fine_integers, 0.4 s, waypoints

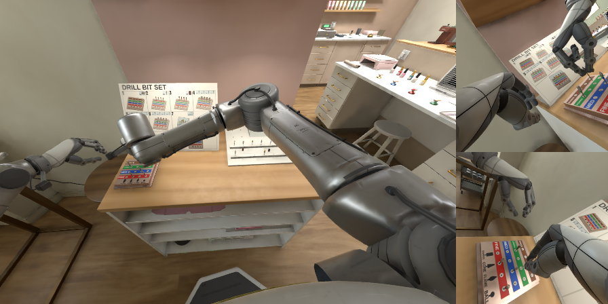R 615 228 69, 6 4 -100, 82 57 7, 0, tips 17 42 134, 18 58 136, 7 47 74, -11 44 66. L 669 382 76, 47 -33 -82, -67 47 -57, 15, tips 16 -35 134, 24 -66 136, 6 -66 135, -11 -67 131. Base. Head -14 45. Camera 134 -17 519, 68 -17 -71, -24 -97 0
61513,22751,6861,14369,27531,944,0,1716,4209,13400,1789,5825,13586,674,4682,7389,-1091,4441,6571,66937,38186,7583,-12673,24501,-7733,1459,1603,-3518,13408,2437,-6578,13559,637,-6614,13542,-1113,-6692,13131,0,0,0,-2440,7850

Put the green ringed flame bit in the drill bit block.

61543,22790,6139,14365,27528,937,27,1802,4693,13328,1849,5400,13453,671,4680,7445,-1089,4444,6564,66932,38189,7586,-12671,24503,-7716,1434,1553,-3464,13494,2436,-6596,13565,634,-6607,13594,-1116,-6770,13136,-1,2,4,-2418,7844
